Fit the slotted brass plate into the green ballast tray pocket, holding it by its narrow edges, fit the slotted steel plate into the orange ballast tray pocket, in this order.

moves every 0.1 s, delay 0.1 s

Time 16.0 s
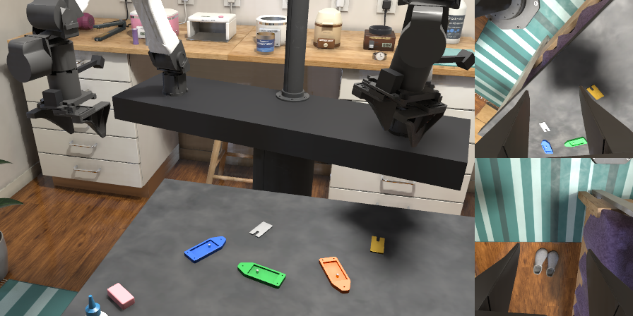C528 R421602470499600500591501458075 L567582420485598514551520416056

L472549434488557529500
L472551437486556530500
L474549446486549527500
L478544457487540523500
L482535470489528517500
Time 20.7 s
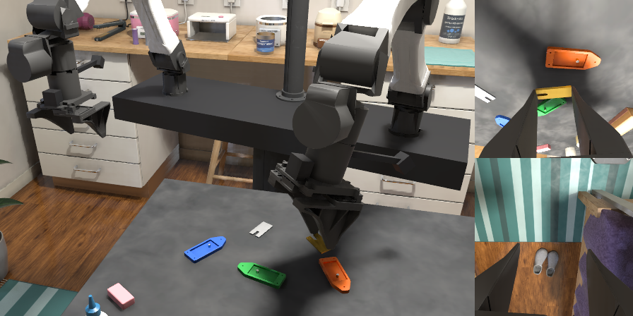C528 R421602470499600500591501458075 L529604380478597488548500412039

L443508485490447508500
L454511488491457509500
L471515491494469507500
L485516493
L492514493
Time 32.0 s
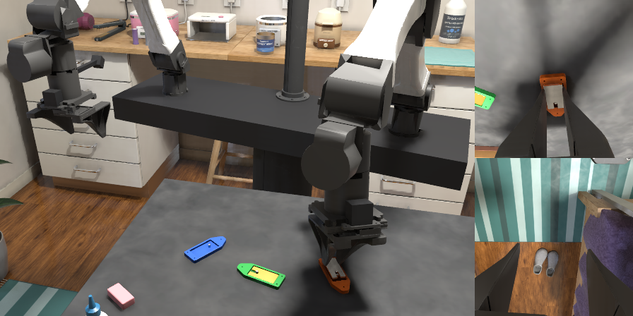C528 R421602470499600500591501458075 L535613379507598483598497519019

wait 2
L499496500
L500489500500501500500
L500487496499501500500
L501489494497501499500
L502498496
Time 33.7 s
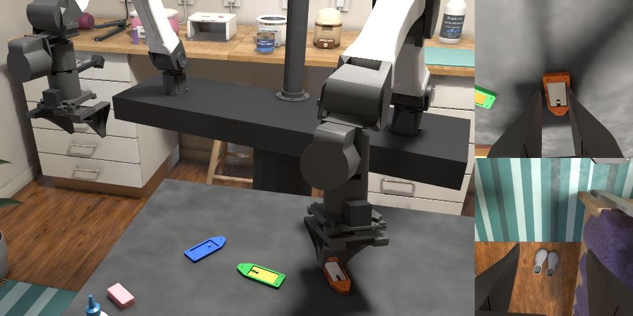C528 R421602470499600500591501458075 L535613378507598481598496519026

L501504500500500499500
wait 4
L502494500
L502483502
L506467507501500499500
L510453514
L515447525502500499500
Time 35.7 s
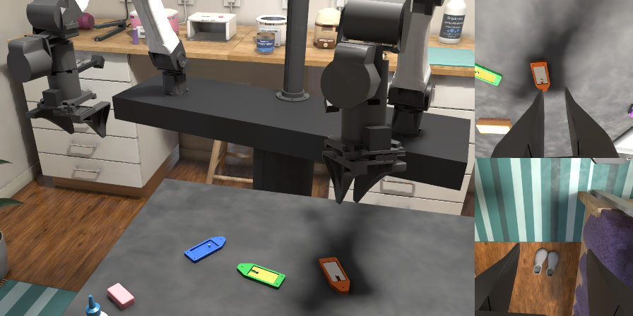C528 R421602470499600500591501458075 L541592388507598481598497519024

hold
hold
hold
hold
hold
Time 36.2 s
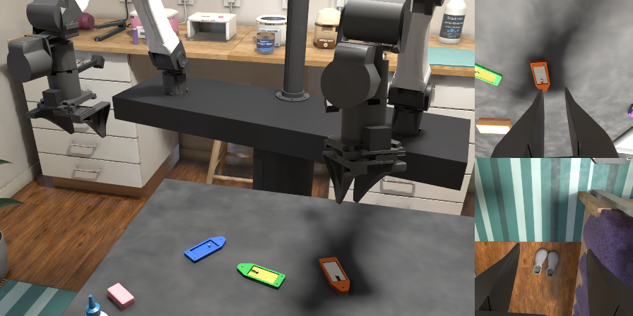C528 R421602470499600500591501458075 L541592388507598481598497519024

hold
hold
hold
hold
hold
hold
hold
hold
hold
hold
hold
hold
hold
hold
hold
hold
hold
hold
hold
hold
hold
hold
hold
hold
hold
hold
hold
hold
hold
hold
hold
hold
hold
hold
hold
hold
hold
hold
hold
hold
hold
hold
hold
hold
hold
hold
L500498501
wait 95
done
